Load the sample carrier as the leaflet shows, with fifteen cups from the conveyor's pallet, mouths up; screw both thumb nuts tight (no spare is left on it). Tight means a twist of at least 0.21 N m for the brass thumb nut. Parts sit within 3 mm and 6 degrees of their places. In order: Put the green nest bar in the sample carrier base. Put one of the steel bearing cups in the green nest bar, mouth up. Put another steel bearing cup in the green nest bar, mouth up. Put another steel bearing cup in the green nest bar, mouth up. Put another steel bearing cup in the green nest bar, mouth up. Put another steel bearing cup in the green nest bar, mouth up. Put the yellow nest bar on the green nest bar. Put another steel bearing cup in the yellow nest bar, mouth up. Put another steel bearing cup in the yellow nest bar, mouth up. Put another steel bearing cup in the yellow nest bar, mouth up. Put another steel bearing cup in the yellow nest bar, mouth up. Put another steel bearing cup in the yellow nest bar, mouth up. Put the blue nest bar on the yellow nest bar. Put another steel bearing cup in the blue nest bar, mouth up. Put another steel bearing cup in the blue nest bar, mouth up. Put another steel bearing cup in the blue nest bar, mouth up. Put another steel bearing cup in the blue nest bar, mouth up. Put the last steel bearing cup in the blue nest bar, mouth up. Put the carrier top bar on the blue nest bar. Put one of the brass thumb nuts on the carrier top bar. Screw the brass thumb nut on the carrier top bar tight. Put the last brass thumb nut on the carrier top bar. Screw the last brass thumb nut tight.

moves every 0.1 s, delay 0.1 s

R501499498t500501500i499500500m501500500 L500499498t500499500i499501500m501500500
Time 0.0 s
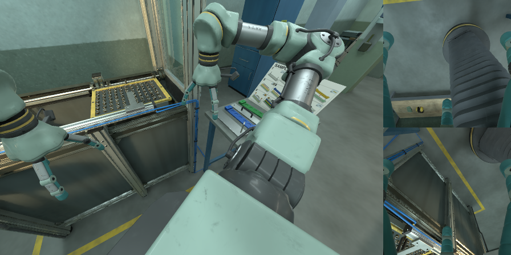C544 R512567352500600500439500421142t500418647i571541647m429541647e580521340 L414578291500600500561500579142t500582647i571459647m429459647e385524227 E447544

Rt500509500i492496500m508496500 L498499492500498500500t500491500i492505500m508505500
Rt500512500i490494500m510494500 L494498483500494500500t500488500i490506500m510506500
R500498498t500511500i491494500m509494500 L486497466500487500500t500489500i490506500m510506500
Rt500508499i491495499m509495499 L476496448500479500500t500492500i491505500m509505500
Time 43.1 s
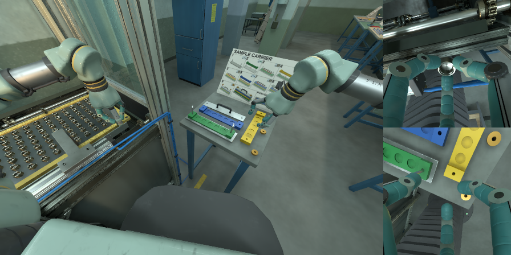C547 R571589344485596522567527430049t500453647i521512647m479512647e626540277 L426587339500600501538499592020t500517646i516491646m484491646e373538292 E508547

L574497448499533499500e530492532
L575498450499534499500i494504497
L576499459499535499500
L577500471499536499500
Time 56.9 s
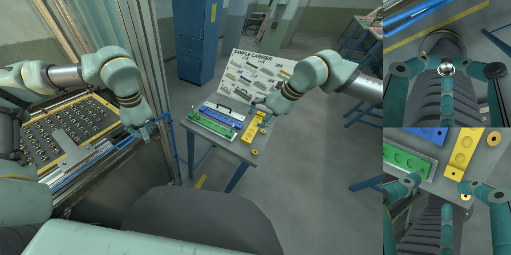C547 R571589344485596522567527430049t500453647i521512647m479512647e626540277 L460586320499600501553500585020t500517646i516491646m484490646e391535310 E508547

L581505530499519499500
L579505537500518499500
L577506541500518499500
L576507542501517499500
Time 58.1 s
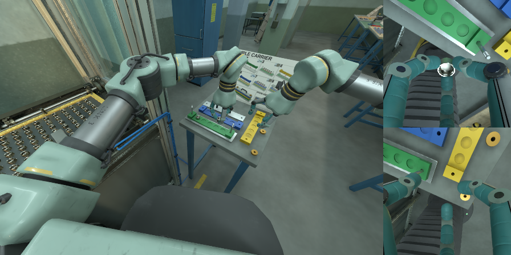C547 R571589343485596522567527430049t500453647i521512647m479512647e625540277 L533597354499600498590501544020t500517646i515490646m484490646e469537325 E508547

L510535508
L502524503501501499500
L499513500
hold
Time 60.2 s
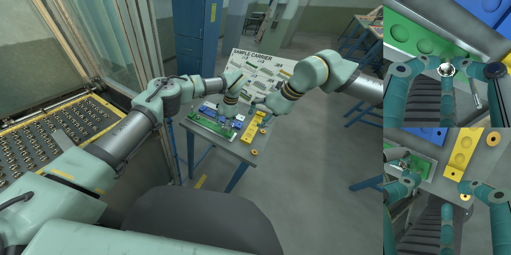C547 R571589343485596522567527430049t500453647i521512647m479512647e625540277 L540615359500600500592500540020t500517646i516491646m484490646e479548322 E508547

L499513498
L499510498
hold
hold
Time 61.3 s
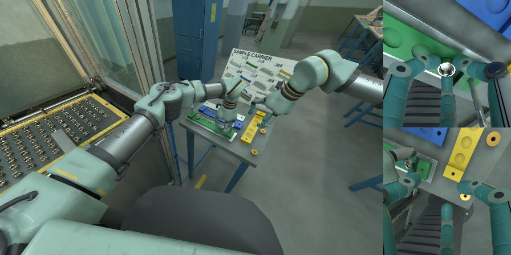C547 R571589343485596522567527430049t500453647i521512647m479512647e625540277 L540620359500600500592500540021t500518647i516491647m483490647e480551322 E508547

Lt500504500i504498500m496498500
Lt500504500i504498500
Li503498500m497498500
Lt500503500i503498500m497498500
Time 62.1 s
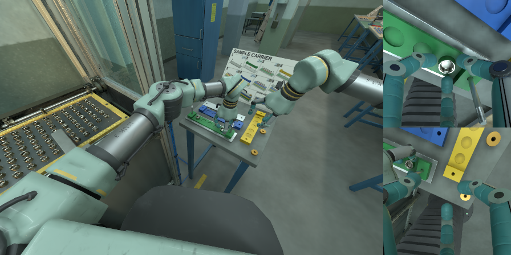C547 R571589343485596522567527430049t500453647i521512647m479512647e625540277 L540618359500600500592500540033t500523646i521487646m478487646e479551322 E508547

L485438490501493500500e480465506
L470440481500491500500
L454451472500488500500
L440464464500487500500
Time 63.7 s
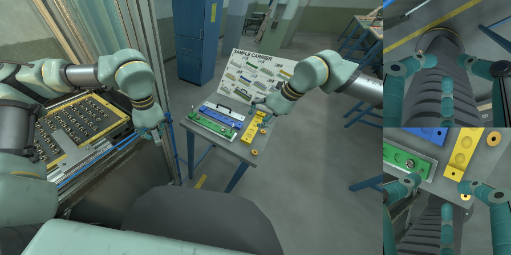C547 R571589343485596522567527430049t500453647i521512647m479512647e626540277 L463587319501600501553498585032t500524646i520488646m479488646e396535313 E508547

L418499529499483501500
L420500537499484500500
L421501539499484500500
L421502540500485501500
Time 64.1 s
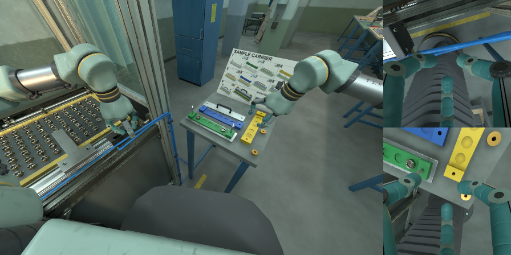C547 R571589344485596522567527430049t500453647i521512647m479512647e626540277 L437587328501600500536500593032t500524646i520488646m479488646e376537296 E508547

L421505539501486501500
L422512538501487501500
L423520536501489501500
L424529533501492501500
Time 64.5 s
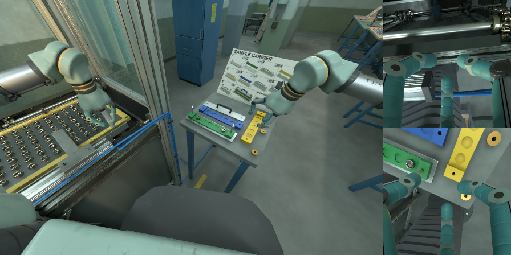C547 R571589344485596522567527430049t500453647i521512647m479512647e626540277 L411590341501600500521500598032t500524646i520488646m479488646e369539286 E508547

L426536531500494501500
L429539529501496501500
L435538526501496501500
L447531521
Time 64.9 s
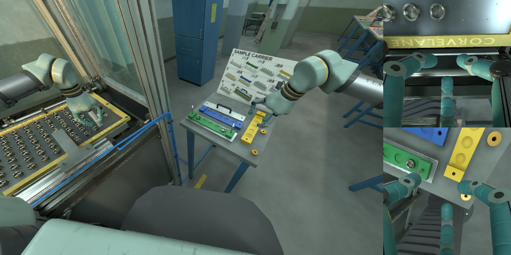C547 R571589344485596522567527430049t500453647i521512647m479512647e626540277 L387601351501600499514500599032t500524646i520488646m479488646e367543283 E508547

L462522515501498502500
L479512509
hold
hold
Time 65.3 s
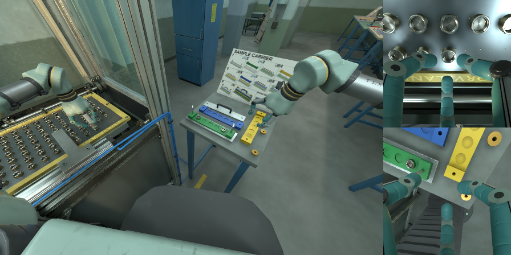C547 R571589344485596522567527430049t500453647i521512647m479512647e626540277 L375609356500600500511500599032t500524646i520488646m479488646e368546285 E508547

hold
hold
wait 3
L503498499
L504498500
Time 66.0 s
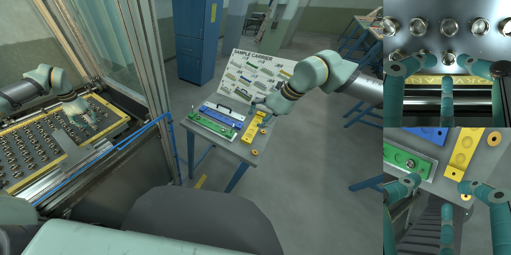C547 R571589344485596522567527430049t500453647i521512647m479512647e626540277 L375609357500600500511500599032t500524646i520488646m479488646e368546286 E508547

L504498500
hold
L502498499
hold
hold
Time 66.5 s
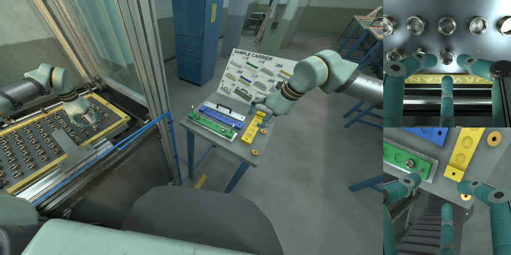C547 R571589344485596522567527430049t500453647i521512647m479512647e626540277 L376609357500600500511500599032t500524646i520488646m479488646e368546286 E508547

L501501498
L500505498500500499500
L500511498
L500515499
L501515499
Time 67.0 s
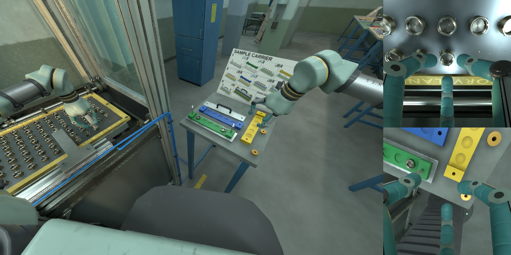C547 R571589344485596522567527430049t500453647i521512647m479512647e626540277 L375611357500600500511500599032t500524646i520488646m479488646e368547286 E508547

L501512499
L501507498
hold
hold
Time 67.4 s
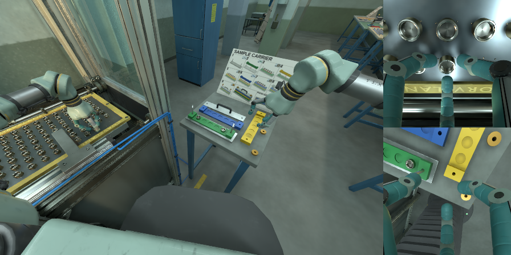C547 R571589344485596522567527430049t500453647i521512647m479512647e626540277 L375615357501600500511500599032t500524646i520488646m479488646e369549286 E508547

hold
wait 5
Lt500496500i497502500m504502500
hold
Lt500496500i497502500m504502500
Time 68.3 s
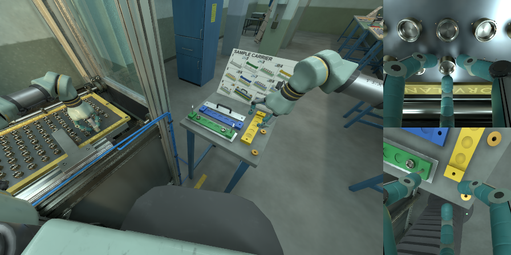C547 R571589344485596522567527430049t500453647i521512647m479512647e626540277 L375616357501600500511500599029t500522646i519488646m480489646e369549286 E508547

Lt500496500i497502500m504502500
Lt500496500i497502500m504502500
Li497502500
Lt500498499i497502499m503502498
Lt500496497i494504496m507504496
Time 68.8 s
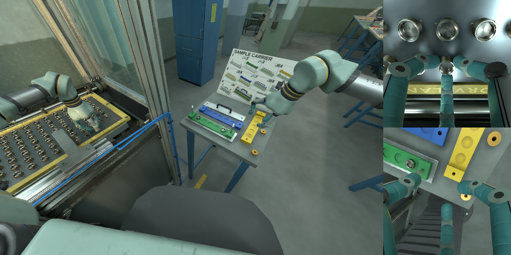C547 R571589344485596522567527430049t500453647i521512647m479512647e626540277 L375616357501600500511500599021t500518647i517490647m484491647e369549286 E508547

hold
Lt500494498i493504497m507504497
L500496498
L501492498
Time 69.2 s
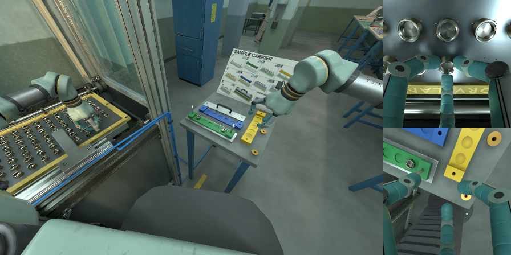C547 R571589344485596522567527430049t500453647i521512647m479512647e626540277 L375616357501600500511500599020t500518646i516490646m485491646e369549286 E508547

L501486498
L501482499
L501480499
L501481499
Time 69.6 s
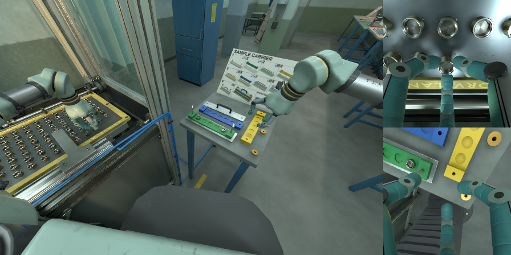C547 R571589344485596522567527430049t500453647i521512647m479512647e626540277 L375612357501600500511500599020t500518646i516490646m484491646e368548286 E508547

L501484499
hold
hold
hold
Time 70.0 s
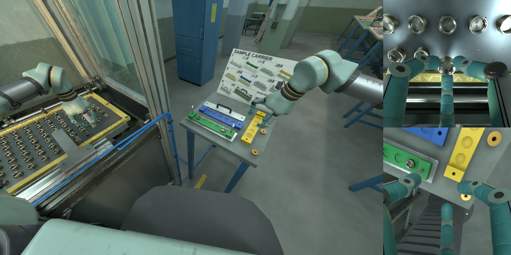C547 R571589344485596522567527430049t500453647i521512647m479512647e626540277 L375608357501600500511500599020t500518646i516490646m484491646e368546286 E508547

hold
L510493495500501500500
L522486490500502500500
L540475482500503500500
L556466476500505500500
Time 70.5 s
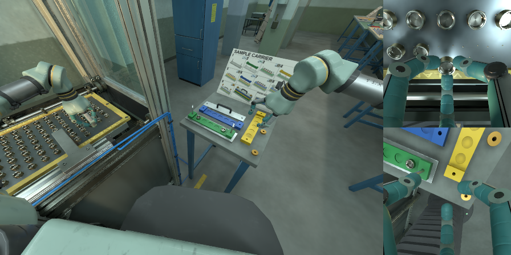C547 R571589344485596522567527430049t500453647i521512647m479512647e626540277 L378607356501600500512500599020t500518646i516490646m484491646e368545285 E508547

L567460471500506500500
L573458468500508500500
L577462465499511500500
L579469462499516500500e512483516
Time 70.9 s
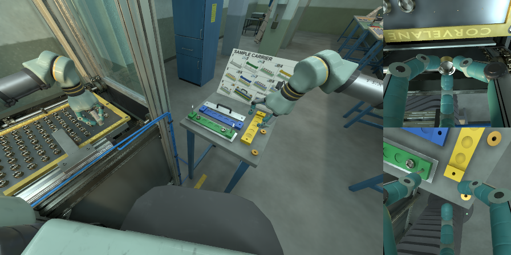C547 R571589344485596522567527430049t500453647i521512647m479512647e626540277 L397595348500600501518499598020t500518646i516490646m484491646e367542284 E508547

L581479460499523500500e515486521
L581487457499529500500
L582493455499534500500
L582496454500536499500
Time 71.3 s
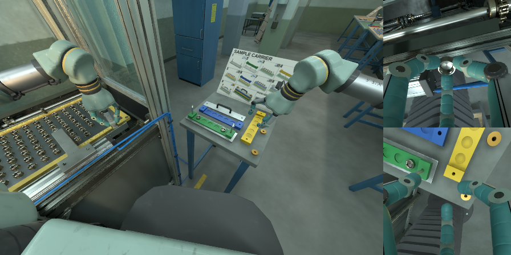C547 R571589344485596522567527430049t500453647i521512647m479512647e626540277 L422588336500600500540500592020t500518646i516490646m484491646e371538289 E508547

L582498455499537499500
L582499458499537499500
L582500470499538499500
L582501484499538499500
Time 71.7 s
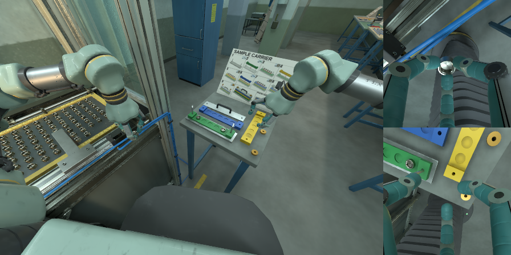C547 R571589344485596522567527430049t500453647i521512647m479512647e626540277 L449587322499600500572500569020t500518646i516490646m484491646e382535302 E508547

L582503503499538499500
L582505520499537499500
L581506533500537499500
L580507541500537499500
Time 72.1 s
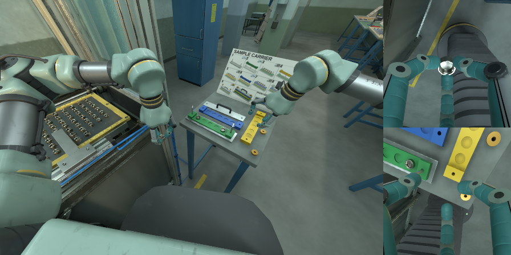C547 R571589344485596522567527430049t500453647i521512647m479512647e626540277 L475588321500600499594501533020t500518646i516490646m484491646e405532318 E508547

L576507548501537499500
L571507554501537499500i494505497
L564507561501537499500
L556507567501536499500
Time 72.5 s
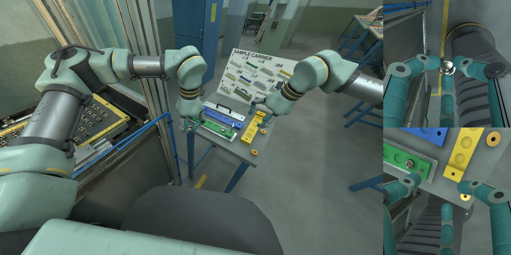C547 R571589343485596522567527430049t500453647i521512647m479512647e625540277 L500590336499600499600501492020t500518646i516490646m484491646e430530326 E508547

L545506567501533499500
L534506563501529499500
L523509559501524499500
L506520558502519499500
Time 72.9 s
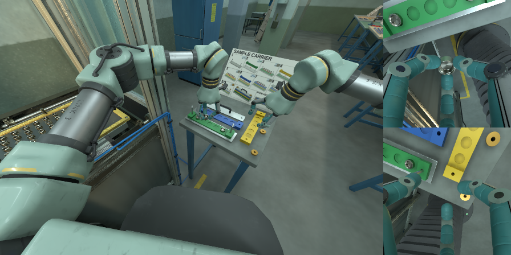C547 R571589343485596522567527430049t500453647i521512647m479512647e625540277 L516593357499600498590500456020t500518646i516491646m485491646e453530327 E508547

L491532554502513499500
L486542539
L488544521
L493536507
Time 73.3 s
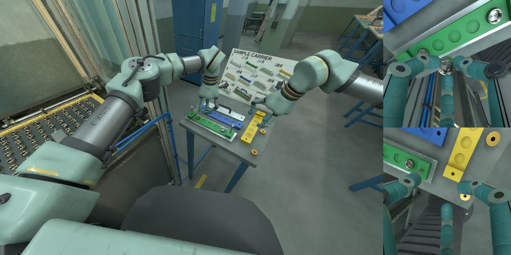C547 R571589343485596522567527430049t500453647i521512647m479512647e625540277 L517602374499600499581500441020t500518646i516491646m485491646e466538326 E508547

L496523501
L497511499
hold
hold
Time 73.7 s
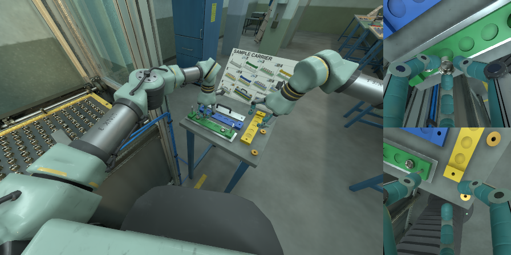C547 R571589343485596522567527430049t500453647i521512647m479512647e625540277 L517612376500600500580500441020t500518646i516491646m485491646e467544326 E508547

hold
hold
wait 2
L497499497
L496499497
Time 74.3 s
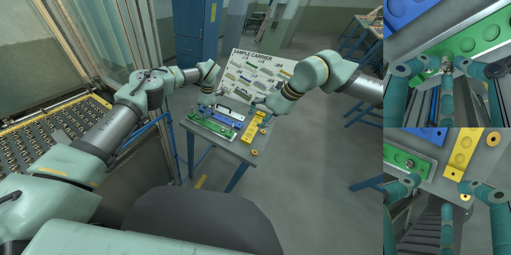C547 R571589343485596522567527430049t500453647i521512647m479512647e625540277 L516612376500600500580500441020t500518646i516491646m485491646e466545326 E508547

hold
hold
hold
L498502498500501500500
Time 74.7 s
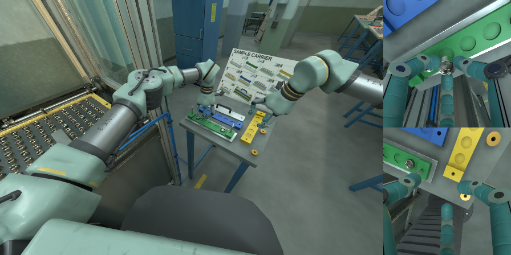C547 R571589343485596522567527430049t500453647i521512647m479512647e625540277 L516612376500600500580500441020t500518646i516491646m485491646e466545326 E508547

L498507498
L498514498
L498517498
L498516498
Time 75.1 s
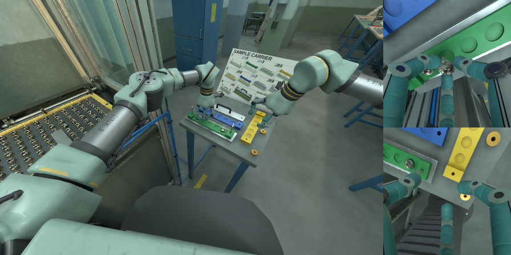C547 R571589343485596522567527430049t500453647i521512647m479512647e625540277 L516615376499600500580500440020t500518646i516491646m485491646e466546326 E508547

L498513498
L499508498
L499503498t500494497i493504497m506504498
hold
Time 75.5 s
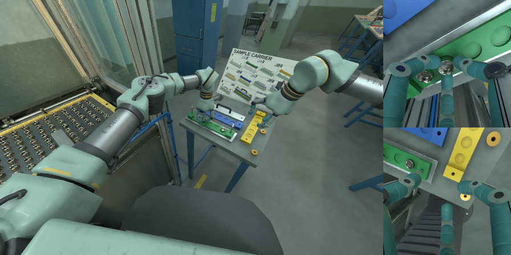C547 R571589343485596522567527430049t500453647i521512647m479512647e625540277 L516620376499600500580500440020t500518646i516491646m485491646e466549326 E508547

hold
Lt500495498i495503498m505503498
Lt500499499i498501499m502501499
Lt500501500i501500500m499500500
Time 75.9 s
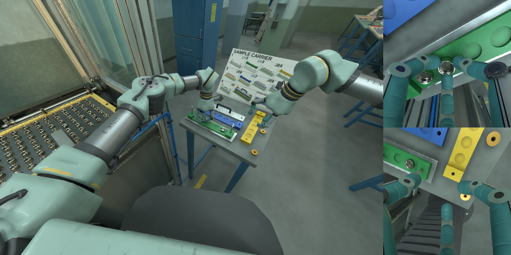C547 R571589343485596522567527430049t500453647i521512647m479512647e625540277 L516620376499600500580500440020t500517646i516490646m484491647e466549326 E508547

Lt500502500i502499500m498499500
Lt500503500i503499500m497498500
Lt500504500i503498500m496498500
Lm496498500
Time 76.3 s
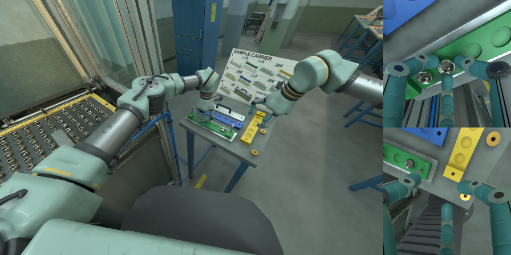C547 R571589343485596522567527430049t500453647i521512647m479512647e625540277 L516620376499600500580500440025t500520646i518489646m483490647e466549326 E508547

Li501499500
L498497498m499499500
L498490498500499500500
L498478498500497500500m499500500
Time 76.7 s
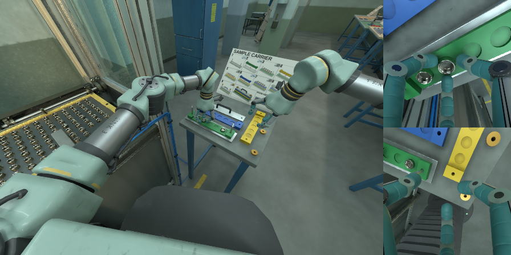C547 R571589343485596522567527430049t500453647i521512647m479512647e625540277 L516620376499600500580500440030t500523646i520488646m480488647e466549326 E508547

L498459498500495500500i501500500
L499442495500492500500t500501500
L506436482500487500500
L511441466500482500500
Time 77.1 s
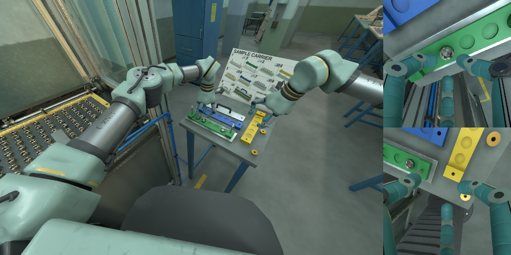C547 R571589343485596522567527430049t500453647i521512647m479512647e625540277 L516607376499600500584500445031t500523646i520488646m479488647e466543326 E508547

L505457451500479500500e474473501
L494473444500477500500
L480484440500476500500
L468489435500474500500
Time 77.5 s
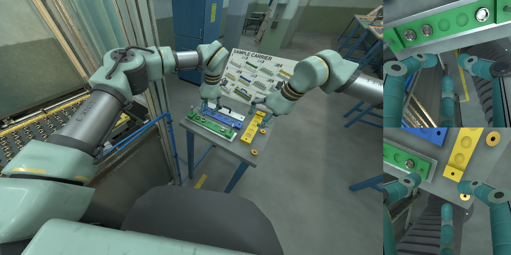C547 R571589343485596522567527430049t500453647i521512647m479512647e625540277 L517594361499600500594501466032t500524646i521488646m479488647e457532327 E508547

L457490432499472499500
L447491432499470499500
L440491436499469500500
L433492442499469500500
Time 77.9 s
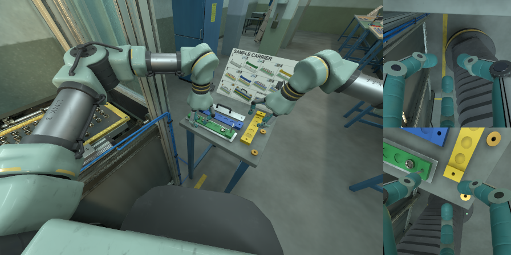C547 R571589343485596522567527430049t500453647i521512647m479512647e625540277 L504591340500600500600500496032t500524646i521488646m479488647e437530327 E508547

L428492448499469500500
L425493452499470500500
L422493457499469500500
L419494466499469501500
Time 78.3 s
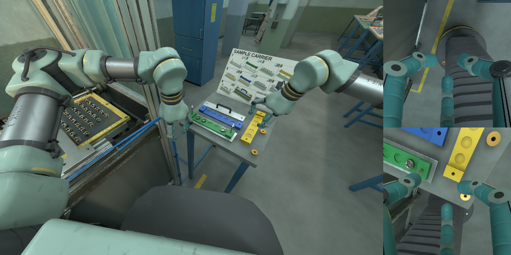C547 R571589343485596522567527430049t500453647i521512647m479512647e626540277 L482588324501600501595499530032t500524646i521488646m479488647e414530321 E508547

L417495481499468501500
L417497500499468501500
L418498517499468500500
L420499529499469500500
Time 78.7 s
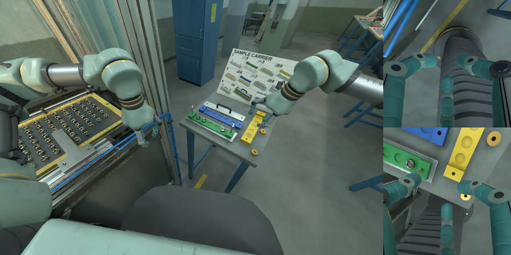C547 R571589344485596522567527430049t500453647i521512647m479512647e626540277 L456587319500600501579499561032t500524646i521488646m479488647e389532308 E508547

L421500535499469500500
L422500538500470501500
L423502539500471501500
L423506538500472501500
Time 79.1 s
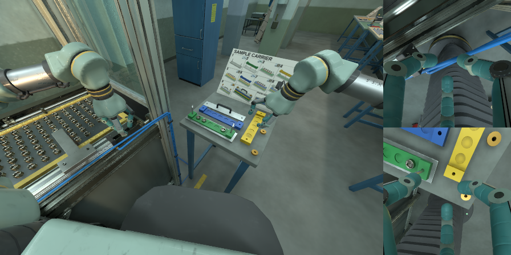C547 R571589344485596522567527430049t500453647i521512647m479512647e626540277 L430587331501600500553500585032t500524646i521488646m479488647e373536292 E508547

L423512537500475501500
L423521534501478501500
L424529530501481501500
L425535526501484501500
